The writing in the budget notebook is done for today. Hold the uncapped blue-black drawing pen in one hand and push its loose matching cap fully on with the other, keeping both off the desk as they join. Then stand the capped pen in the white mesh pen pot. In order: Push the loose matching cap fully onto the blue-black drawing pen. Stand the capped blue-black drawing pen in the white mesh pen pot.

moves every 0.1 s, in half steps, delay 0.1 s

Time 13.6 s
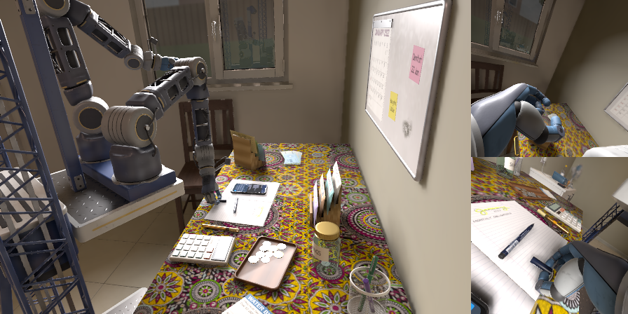C522 R475654511533594492477500403004t515525590i516545591m505537561r491534554e458530541 L452529573590534473473496404014t514480590i514442591m505463562r491466556e359468511

R509466488506492508500t500503499i500494498m500500497r500500498 L524546479511516507500
R515472481510486515500t500501499i500496499r500500498 L532560473513522507500
R519476472513482520500m500500497r500500498 L538568470515524509500
R519474470516478523500t500502498i501497499r500501498 L538572468515524509500
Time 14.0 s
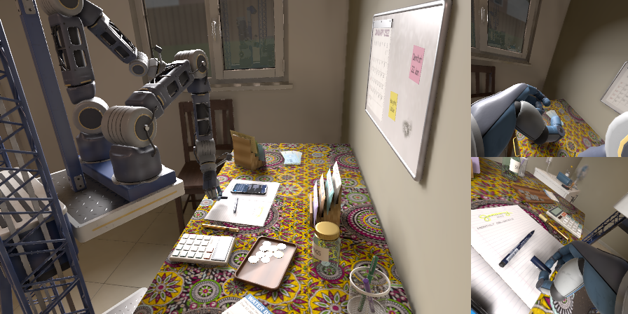C522 R476648509528596498482503402003t515525591i516544591m505537558r491534552e461523537 L457539569585540466462502407014t514480590i514442591m505463562r491466556e371467516

R521472468518476524500 L539574462515526509500
R523474467520474522500i500498499 L536574459516526510500
R524474466522474521500 L534572456516526510500
R524474466522474518500 L531572453515524509500
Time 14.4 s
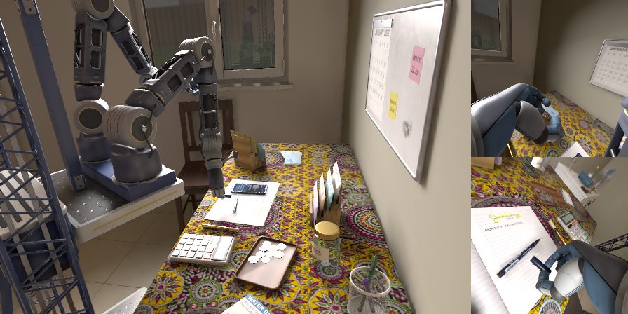C522 R481643503510599514499514401003t515525591i516544592m505537556r491535550e469513526 L466556562574551456445508417014t514480590i514442591m505463562r491466556e391470523

R524476463524474514500e517466456 L528572448515524509500e585530512
R526478462524472512500e503476475 L525572448516524510500e583534506
R525480460522470508500e483492508 L524570446516526510500
R525482460522470506500e473514537 L522570447515524509500
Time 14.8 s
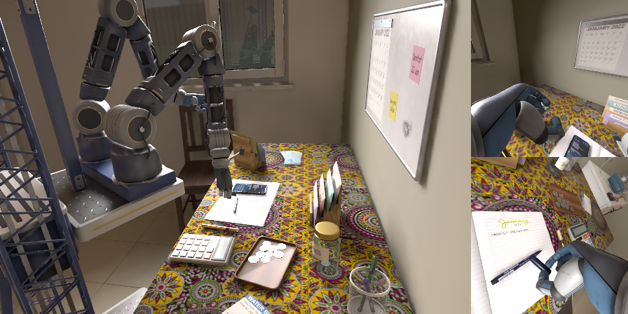C522 R486638496494595531516532407003t515525591i516545592m505537556r491535550e473505516 L472572551561561450430513430014t514480590i514442591m505463562r491466556e409476525

R523484462521468501500e479528544 L521572446515524509500
R529484462520468497500e496534531 L521572446515524509500
R530484464518466494500e512534516 L521572446515526509500
R529486465517464492500 L521572446516526510500
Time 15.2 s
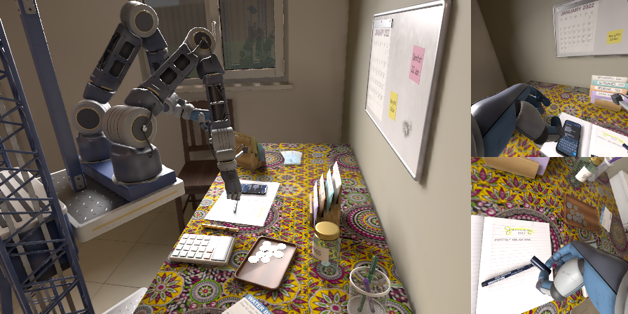C522 R491634488483589543536546419003t515525591i516545592m505537556r491535550e469510523 L476588539547571447417514445014t514480590i514442591m505463562r491466556e425485525

R529486465514464489500 L521572446516524510500
R530486467510466487500 L519572447515524509500
R528486468509466485500 L519572447515526509500e554554468
R524488469508464484500 L519574447516526510500e544550478
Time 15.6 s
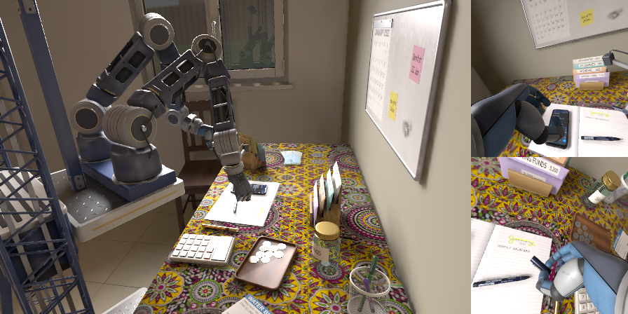C522 R498631481478586547559550436003t515525591i516545592m505537556r491535550e475516523 L481605528532579448408513464014t514480590i514442591m505463562r491466556e438496521

R521486468506466482500 L522574447516524510500e536544494
R518486468504466482500 L525572450517524509500e530542509
R517486469502466480500 L526570452516524508500e528542513
R515488471502466480500 L524566456515522509500e526544507
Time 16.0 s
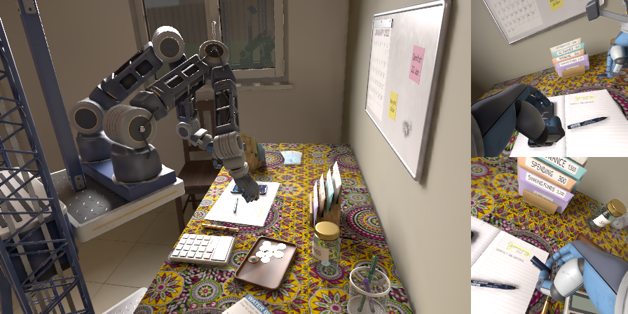C522 R503629474477587544579544456003t515525591i516545592m505537556r491535550e482521519 L485622517516587454402509483014t514480590i514442591m505463562r491466556e446506518

R511486471501470482500 L522558460512520509500e523540507
R506486475498476481500 L520552464511518507500e519538515
R504488476496480482500 L518544471509516505500e517534512
R504490476499484486500 L513536475508514504500
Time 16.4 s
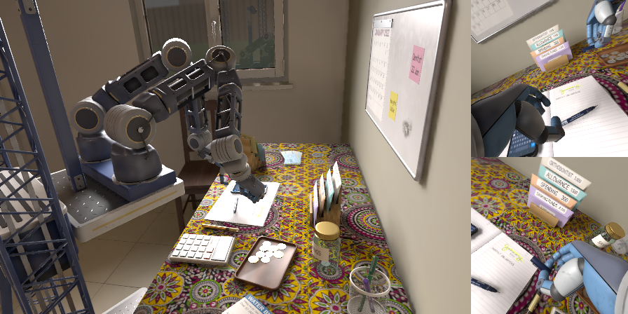C522 R506626468480590539592531476003t515525591i516545592m505537556r491535550e488525515 L490635508504592461400504499014t514480590i514442591m505463562r491466556e451515521

R509488475500488490500 L510528480505510503500
R512488476499492493500 L508522484505508503500
R508492484499494496500 L504514489
hold
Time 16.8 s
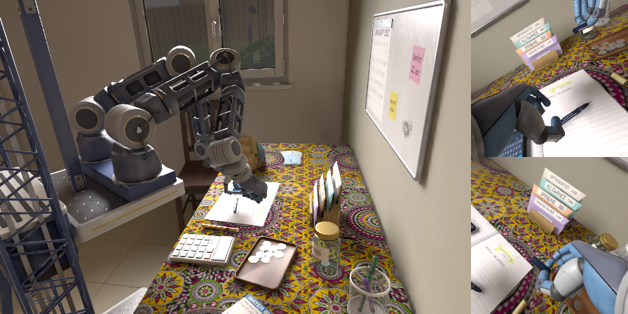C522 R508624463484592537596523485003t515525591i516545592m505537556r491535550e492527511 L493642504497594465400500508014t514480590i514442591m505463562r491466556e454520519

hold
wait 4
R497498500 L498498501
hold
hold
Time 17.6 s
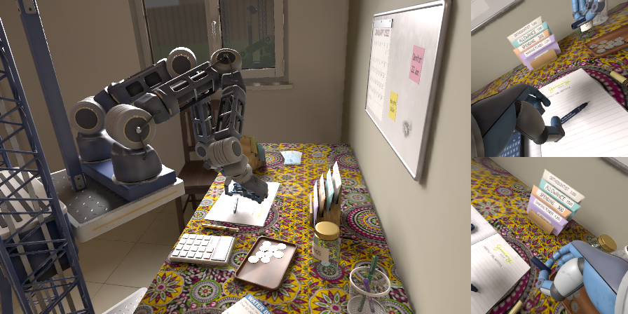C522 R508624462484592536596523485003t515525591i516545592m505537556r491535550e492527510 L493643503497594466400500509014t514480590i514442591m505463562r491466556e455521519

R497498500 L496514495e505514509
L494528489500502500500e509528518
L495534487e510532523
L496530488e509530521
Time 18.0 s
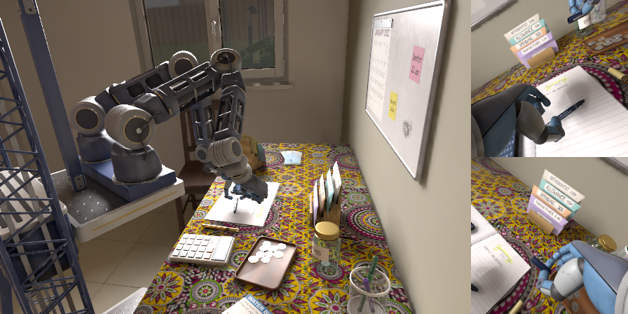C522 R508624462484592536596523486003t515525591i516545592m505537556r491535550e492527510 L492647502497594466400500509014t514480590i514442591m505463562r491466556e455524521

L494526489e509526511
L495522491e508522501
L497516492e505518503
L498512494e503514508
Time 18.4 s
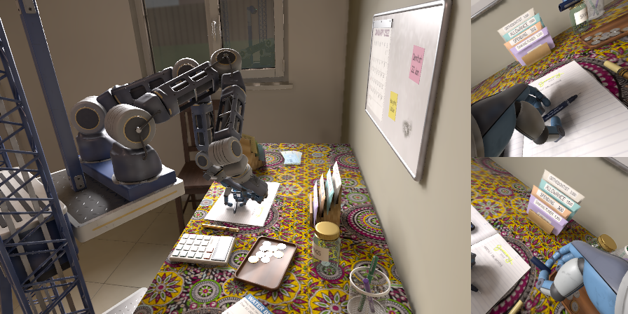C522 R508624462484592536596523485003t515525591i516545592m505537556r491535550e492527510 L492653500497594466400500509014t514480590i514442591m505463562r491466556e457529523

L498506497e502510506
Le501504502
hold
Lt500500501
Lt500496501i500504501
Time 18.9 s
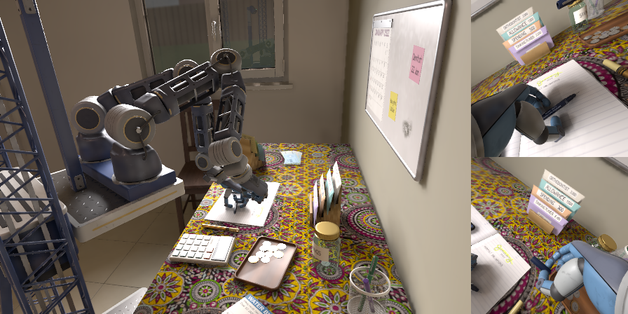C522 R508624462484592536596523485003t515525591i516545592m505537556r491535550e492527510 L492654500497594466400500509014t514480590i514442591m505463562r491466556e458531524

hold
Li500505500
Lt500497500i500505500
Lt500497500i501505500
Li501505500
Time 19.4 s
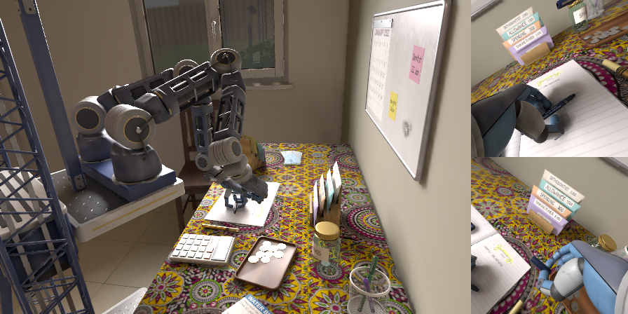C522 R508624462484592536596523485003t515525591i516545592m505537556r491535550e492527510 L492654500497594466400500509009t515477590i515447591m505463562r491466556e458531524

Lt500503500i501505500
Li500504500
Li500504501
Li500504500
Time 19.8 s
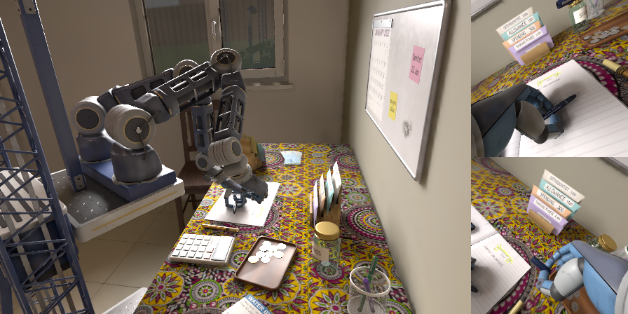C522 R508624462484592536596523485003t515525591i516545592m505537556r491535550e492527510 L492654499497594465400500509006t515477589i516452591m505463562r491466556e458531524

Li500504500
Lt499499501i500501500
Lt500496500i501502499m500500499r500500498
Lt500494499i501504497m500500497
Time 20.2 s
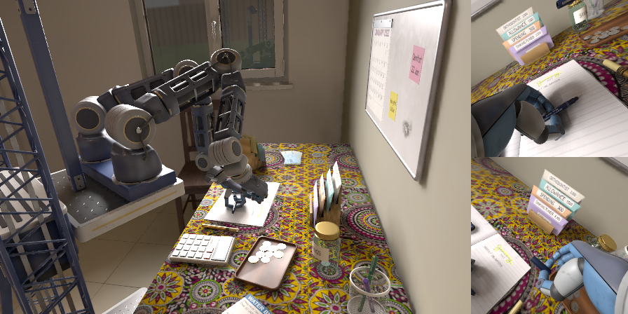C522 R508624462484592536596523485003t515525591i516545592m505537556r491535550e492527510 L492654499497594465400500509006t515478589i516456591m505463562r491466556e458531524

L497502500t500494499i501505497r500500497
Lt500495499i501506497m500500497
Lm500500497r500500498
Lr500500498
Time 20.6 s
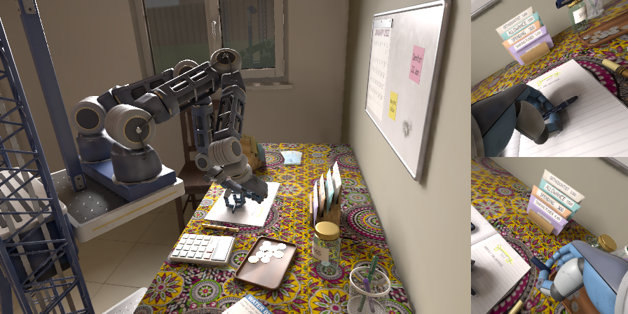C522 R508624462484592536596523485003t515525591i516545592m505537556r491535550e492527510 L492654499497594465400500509002t515474589i516456591m505463559r491466553e458531524

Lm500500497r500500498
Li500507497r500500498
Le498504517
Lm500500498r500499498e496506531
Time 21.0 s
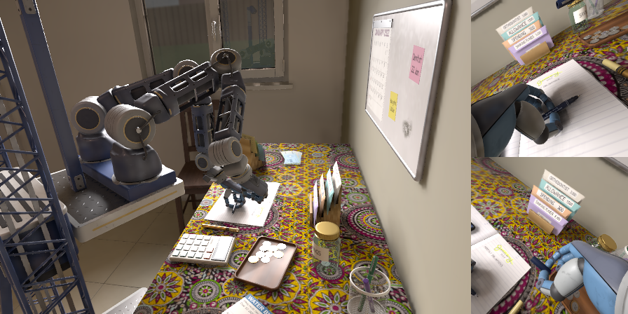C522 R508624462484592536596523485003t515525591i516545592m505537556r491535550e492527510 L492654499497594466400500509001t516474590i518456591m505463556r491466550e458531524

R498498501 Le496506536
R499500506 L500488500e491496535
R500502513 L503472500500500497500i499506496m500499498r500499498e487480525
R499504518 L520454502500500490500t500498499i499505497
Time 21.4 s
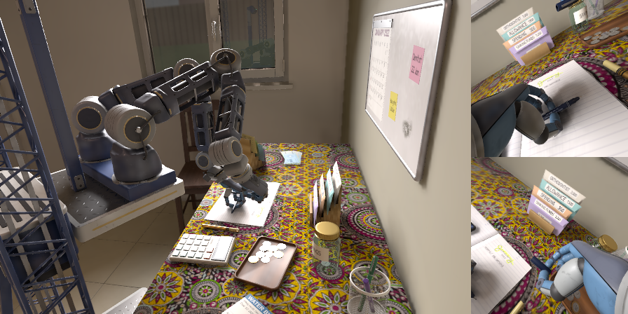C522 R508624463484592536596523485003t515525591i516545592m505537556r491535550e492527510 L492652500497594466400500509001t515474590i518457592m505463554r491465549e456531531

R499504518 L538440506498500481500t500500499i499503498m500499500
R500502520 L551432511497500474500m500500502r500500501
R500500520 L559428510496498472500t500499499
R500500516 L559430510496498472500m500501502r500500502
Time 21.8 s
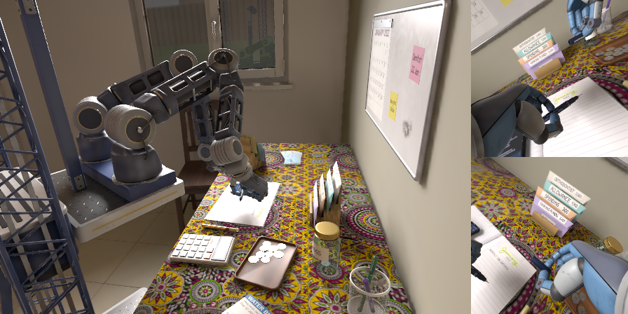C522 R509625468484592536596523485003t515525591i516545592m505537556r491535550e489527514 L501640501511593464402515509003t515475590i516457592m505462554r491465548e453524534

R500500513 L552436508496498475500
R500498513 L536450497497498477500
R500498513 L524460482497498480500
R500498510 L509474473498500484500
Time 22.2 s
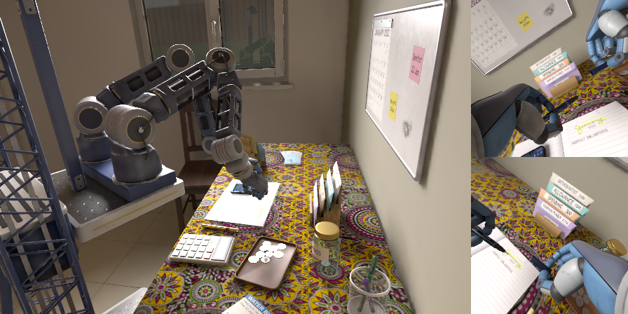C522 R509625471484592536596523485003t515525591i516545592m505537556r491535550e487526516 L512627501528588462406532507002t515474590i516457592m505463555r491464549e450519535

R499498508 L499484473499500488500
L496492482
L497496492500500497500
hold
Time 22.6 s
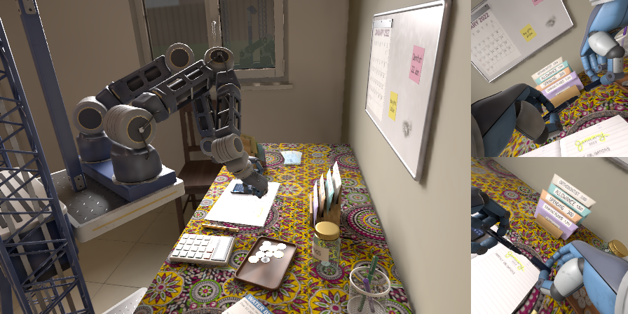C522 R509625472484592536596523485003t515525591i516545592m505537556r491535550e486526518 L513624497534586462408539506002t515474590i516457592m505463555r491464549e451519532

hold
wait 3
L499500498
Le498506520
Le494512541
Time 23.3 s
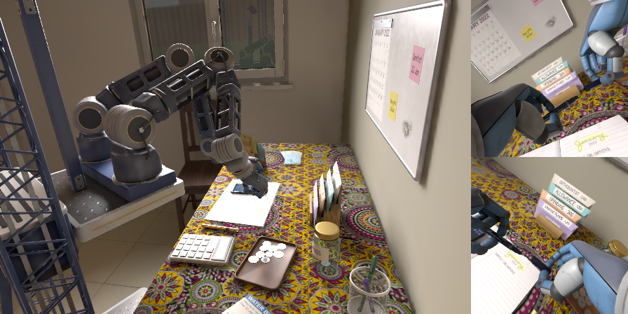C522 R509625472484592536596523485003t515525591i516545592m505537556r491535550e486526518 L513625497534586462408539507002t515474590i516457592m505463555r491464549e451519532

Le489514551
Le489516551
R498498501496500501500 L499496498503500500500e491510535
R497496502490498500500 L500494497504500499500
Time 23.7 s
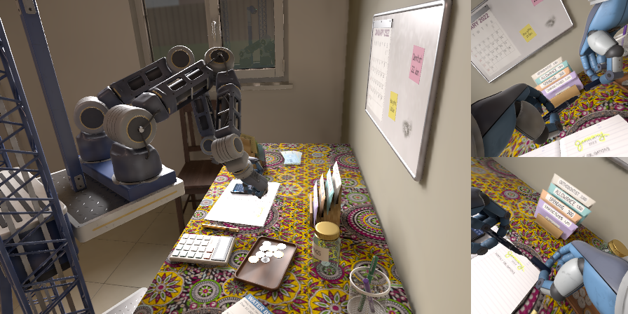C522 R509625472484592536596523485003t515525591i516545592m505537556r491535550e486526518 L513625497534586462408539506002t515474590i516457592m505463555r491464549e449522542

R498494504488496501500 L501494494506502498500
R497492502487496503500 L502494493506502498500e499496496
R498494504490498500500 L501496494504502499500e498500504
R499498508 L499496493e499504508
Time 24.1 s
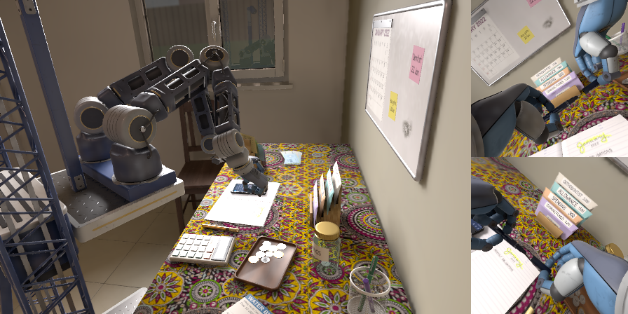C522 R509624473482594527596523486003t515525591i516545592m505537556r491535550e481525522 L514624496534587465409539509002t515474590i516457592m505463555r491464549e449522542

R499498508500500500500 L497498490e500506510
R499498508 L497500490e500508510
R501498507 L495498491e499506506
R501498507 L495498491e500502500
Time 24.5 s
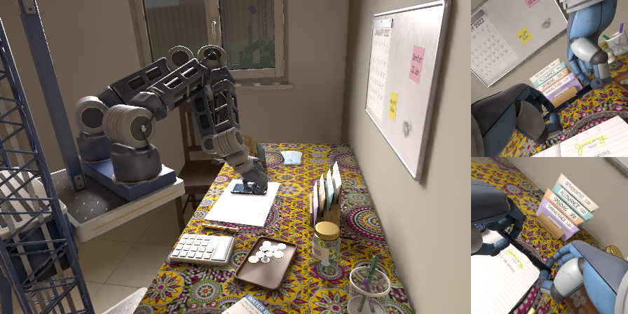C522 R509624475482595526596523486003t515525591i516545592m505537556r491535550e479524524 L514624494534587465409539509002t515474590i516457592m505463555r491464549e449523544

R499498506 L497498492e501504502
R498498504 L498498494e499506508
Le499506508
R498498501
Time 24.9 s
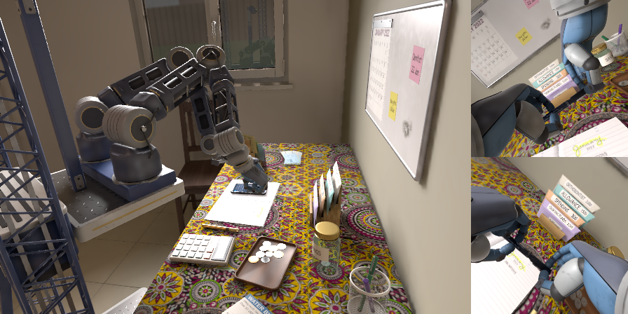C522 R509624476482595526596523486003t515525591i516545592m505537556r491535550e478524525 L513624493534587465409539509002t515474590i516457592m505463555r491464549e449523545

L499498498
hold
Rm500500501 Lm500500501r500501501
Rt500505497i501495498 Lt501495497i501505497
Rt500509495i502492496m500501499r500501499 L499498498t501492496i502508495m500499500r500500499
